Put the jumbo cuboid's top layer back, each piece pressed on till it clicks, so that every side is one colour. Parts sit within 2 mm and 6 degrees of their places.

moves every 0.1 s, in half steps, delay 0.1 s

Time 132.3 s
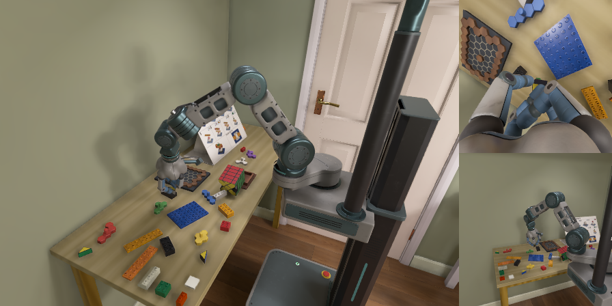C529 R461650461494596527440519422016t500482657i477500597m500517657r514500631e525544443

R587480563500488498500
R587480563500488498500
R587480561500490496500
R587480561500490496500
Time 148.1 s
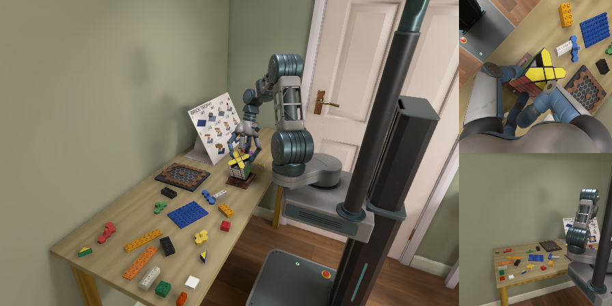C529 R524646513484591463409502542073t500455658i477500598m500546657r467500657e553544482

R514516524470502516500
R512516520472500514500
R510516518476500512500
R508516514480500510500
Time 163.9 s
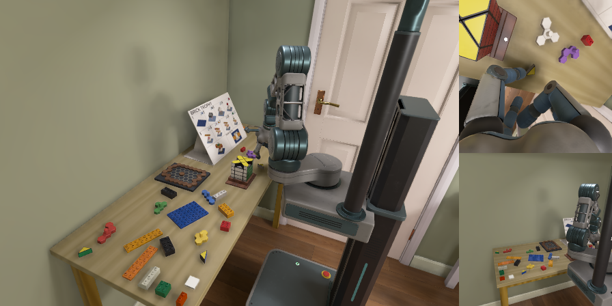C529 R552653538498596528569481570061t500466659i477500598m500546659r453500658e556536471

Rm500489500r516500497
Rt500504499m500489499r516500495
Rm500489499r515500495
Rm500489498r515500494
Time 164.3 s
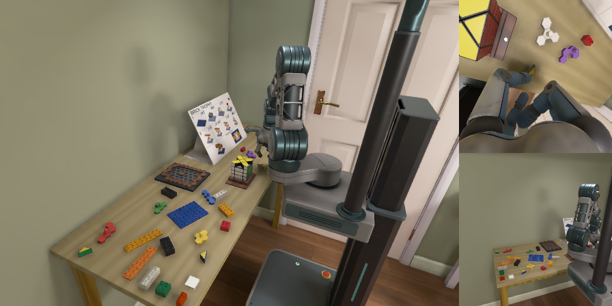C529 R552653538498596528569481570039t500476657i477500598m500533659r471500653e556536471

Rm500491499r514500494
Rr514500493
Rr512500494
Rr511500495
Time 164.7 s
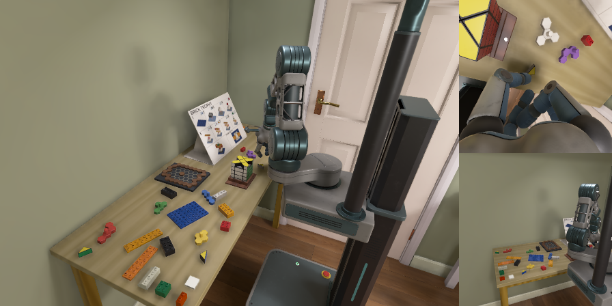C529 R552653538498596528569481570030t500476657i477500598m500525658r485500647e556536471

Rr506500500
Rr510500496
Rr510500495
Rr511500493
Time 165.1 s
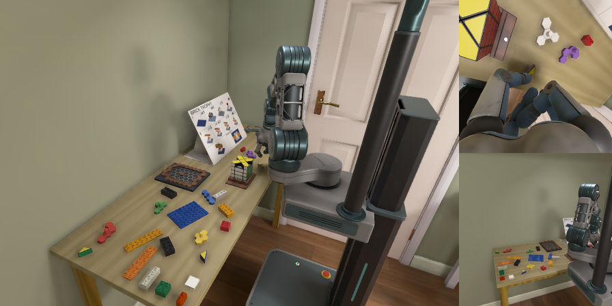C529 R552653538498596528569481570030t500476657i477500598m500524658r496500644e556536471

Rr510500493
Rr510500493
Rr509500494
Rr509500494
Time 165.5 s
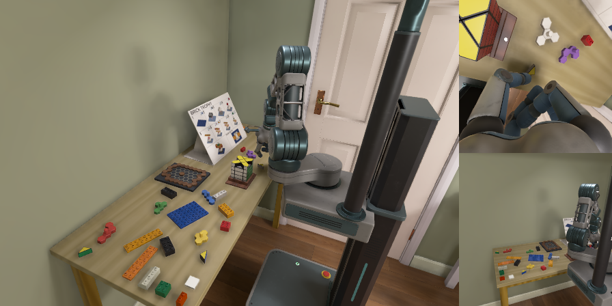C529 R552653538498596528569481570030t500476657i477500598m500524658r509500635e556536471

Rr507500494
hold
hold
R500512504
R500526508
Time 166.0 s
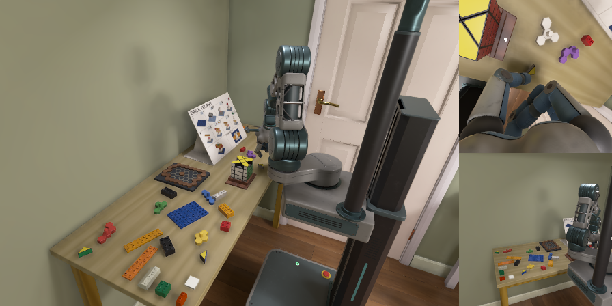C529 R552653538498596528569481570030t500476657i477500597m500524658r513500631e556536472

R500546514r503500498
R500560516e497526562
R500562512e500532556
R500552504500500500500
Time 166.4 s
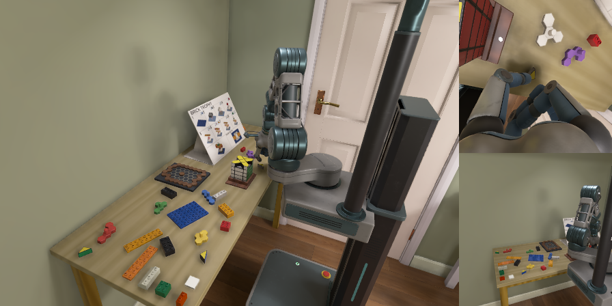C529 R552663541498596528569481570030t500476657i477500597m500524658r514500632e555541484

R500536500
R500524502
R500512500
hold
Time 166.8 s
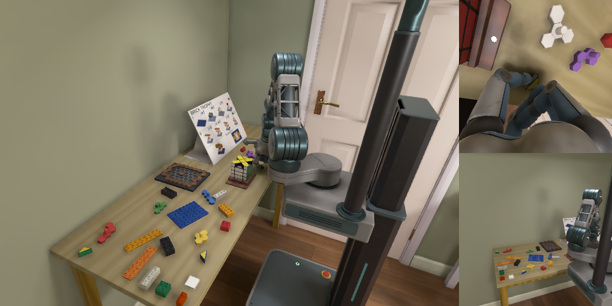C529 R552671541498596528569481570030t500476657i477500597m500524658r514500632e555544489

hold
hold
Rt500506500m500493500
hold
Rm500493500
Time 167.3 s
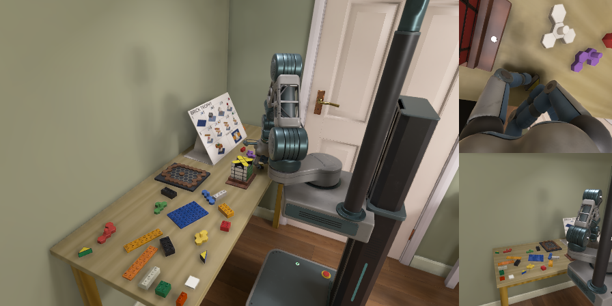C529 R552671541498596528569481570024t500478658i477500597m500522658r514500632e555544489

hold
Rt500502500m500496499
Rm500494499
Rt500503500m500493498
Rt500504499m500492497
Rt500505498m500491496
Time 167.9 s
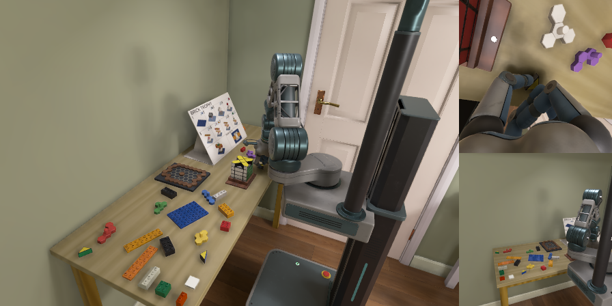C529 R552671541498596528569481570016t500482658i477500597m500516658r514500632e555544489

Rt500505497m500492495
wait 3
R500486500
R500470500
R496450494500498500500
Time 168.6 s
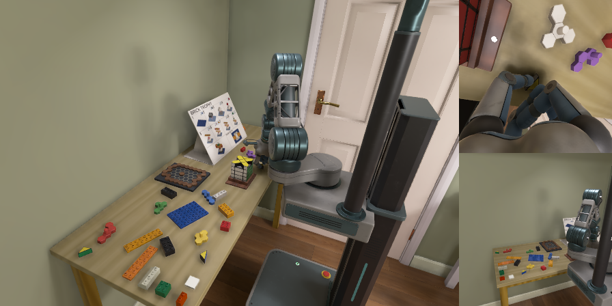C529 R552669541498596528569481570016t500482658i477500597m500516657r514500632e555543486

R490436488500494500500
R474426470500490500500
R460422452500486500500
R451428440498482498500
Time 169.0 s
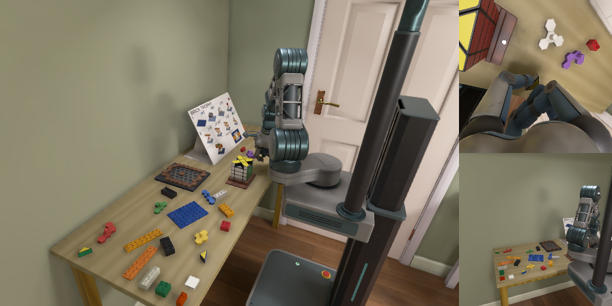C529 R548655536497596528565481574016t500482658i477500597m500516657r514500632e556536469

R447436436498480498500
R443446432498478500500
R439454425500478500500
R437466423500480500500
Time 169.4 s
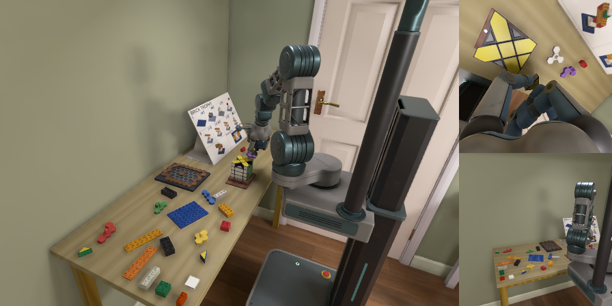C529 R537642522493596527553481583016t500482658i477500597m500516657r514500632e559534449

R439478425498482500500
R445498436498486500500
R454514450498490500500
R472530470
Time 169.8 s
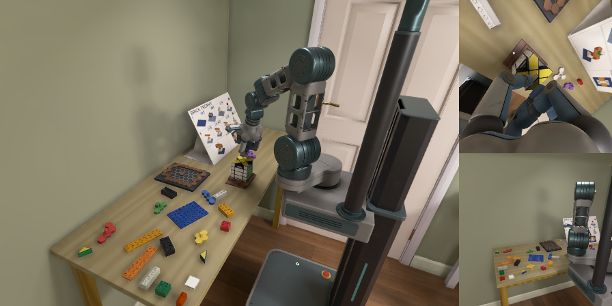C529 R524639507490596526543480588016t500482658i477500597m500516657r514500632e563534442

R488538490500498502500e488504518
R498534500e492508518
R502524502e488502516
R502512504
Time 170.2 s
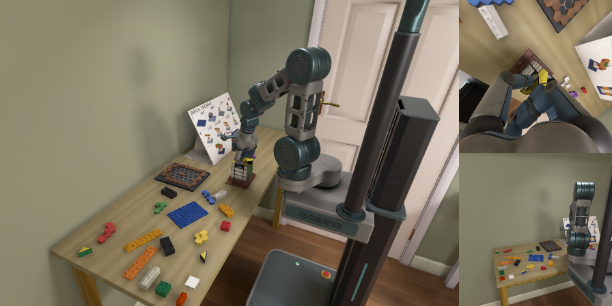C529 R522646505490596526542481589016t500482658i477500597m500516657r514500632e560534445

R502504498
hold
hold
hold
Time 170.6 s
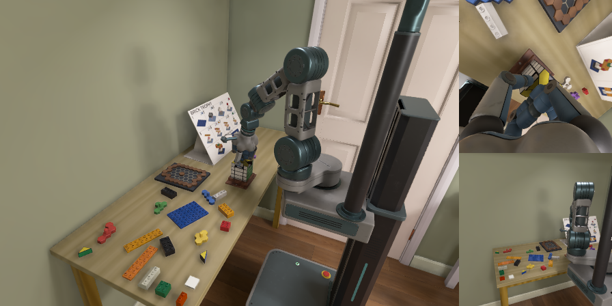C529 R522647505489596526542481589016t500482658i477500597m500516657r514500632e560534446

R502500502
R502502504498498502500
R502504504
R502504504
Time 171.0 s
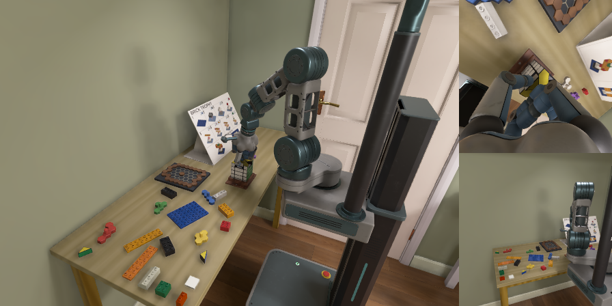C529 R522647505488596525541482589016t500482658i477500597m500516657r514500632e559534447

R502504502
hold
hold
R500500502
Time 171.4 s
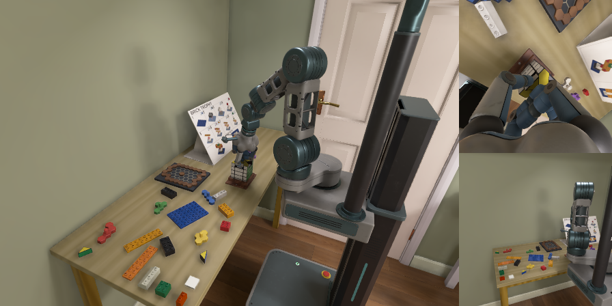C529 R522647506488596525541482589016t500482658i477500597m500516657r514500632e559534447

hold
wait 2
Rt500489500m500507500
Rt500490498
Rt500491497m500507499
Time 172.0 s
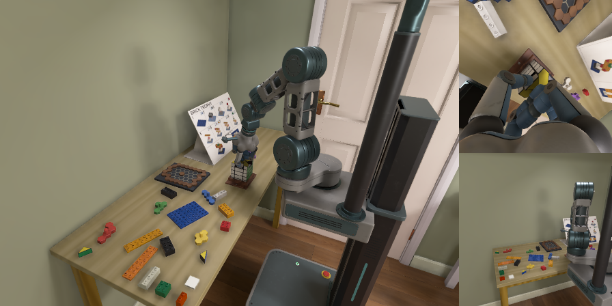C529 R522647506488596525541482589026t500475657i477500597m500520657r514500632e559534447

Rt500497500m500506500
Rt500502502m500503501
Rt500503502m500501501
Rt500504501
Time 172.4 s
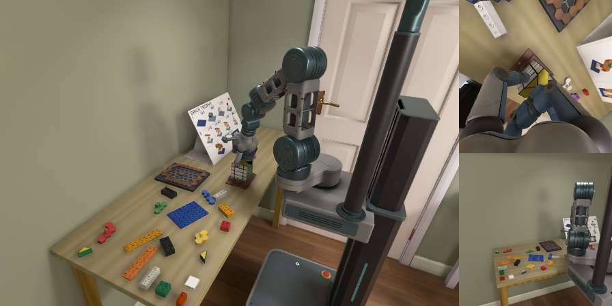C529 R522647506488596525541482589032t500474657i477500597m500525658r514500632e559534447

Rt500502500
hold
hold
R500492500
R502484504498500500500
